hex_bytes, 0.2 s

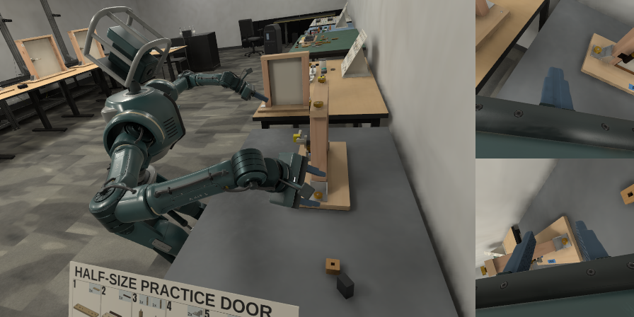R 127 399 543, 69 60 40, -33 76 -56, 59. L 75 425 1344, 82 57 -4, -4 -1 -100, 0. Base. Camera 1378, -7 48 88, 99 14 0

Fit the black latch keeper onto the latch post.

8A08C27FE7CB81AB15765800800800800800800FFF800800800
